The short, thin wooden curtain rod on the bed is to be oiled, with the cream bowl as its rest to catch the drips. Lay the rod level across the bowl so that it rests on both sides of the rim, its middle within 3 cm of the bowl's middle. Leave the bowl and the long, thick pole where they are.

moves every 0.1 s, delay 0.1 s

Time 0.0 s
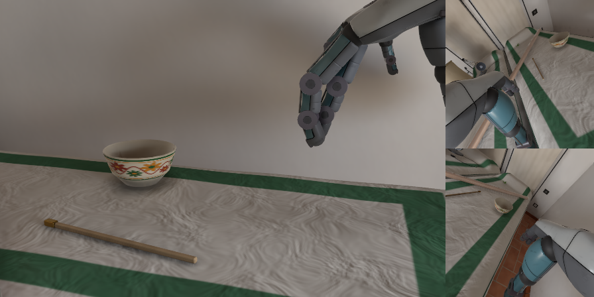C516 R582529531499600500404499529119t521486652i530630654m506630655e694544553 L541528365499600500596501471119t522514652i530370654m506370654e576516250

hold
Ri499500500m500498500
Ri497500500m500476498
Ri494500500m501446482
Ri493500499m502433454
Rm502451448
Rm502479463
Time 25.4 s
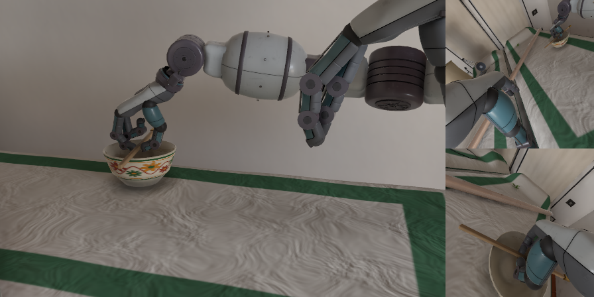C516 R452576515499600504402498520001t524542633i527572635m509556578e591533495 L541528365499600500596501471119t522514652i530370654m506370654e576516250

Rt500495500m500498508
Rt500498501m500498509
R500498500t500499501i500502501m500499509
R500492500t500496500i499505500m500500506
R501484500t500499500i500502501m500501504
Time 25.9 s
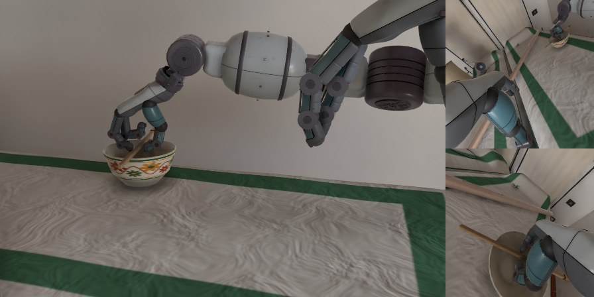C516 R452575515499600504402498520009t524537633i526580635m509553589e590532495 L541528365499600500596501471119t522514652i530370654m506370654e576516250

R503472499t500496500i499504500m500501502
R505464498t500494501i499505500
R511457497t500494500e508483514
R517454494m500500501e512483521
R524458493e517488527
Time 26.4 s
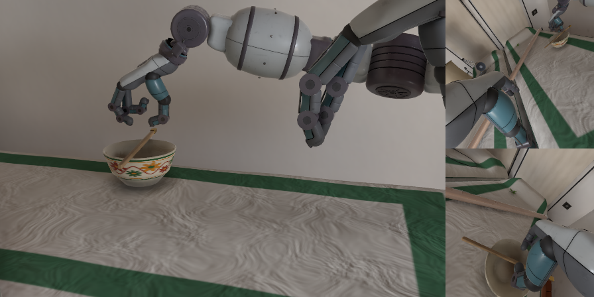C516 R455557514499600504402498520021t524530633i525587635m509554592e592526499 L541528365499600500596501471119t522514652i530370654m506370654e576516250

R528465490
R527476491
R523486493
R514495496
hold
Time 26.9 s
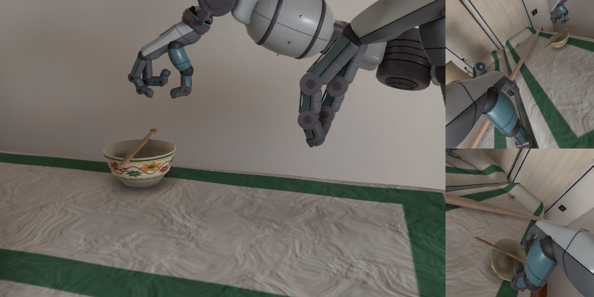C516 R468543510498600505402497520021t524529633i525587635m509554593e603524513 L541528365499600500596501471119t522514652i530370654m506370654e576516250

hold
hold
hold
hold
hold
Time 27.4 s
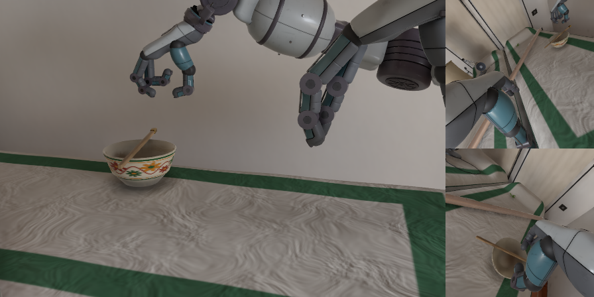C516 R468543510499600504402498520021t524529633i525587635m509554593e603524513 L541528365499600500596501471119t522514652i530370654m506370654e576516250

hold
hold
hold
hold
hold
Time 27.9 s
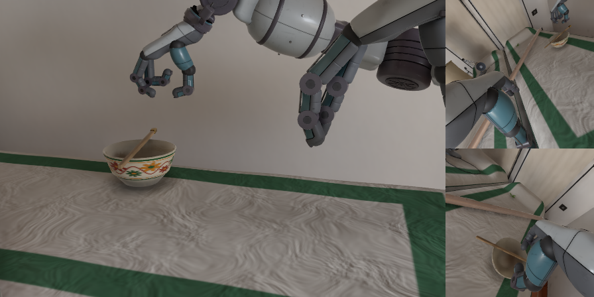C516 R468543510499600504402498520021t524529633i525587635m509554593e603524513 L541528365499600500596501471119t522514652i530370654m506370654e576516250

done
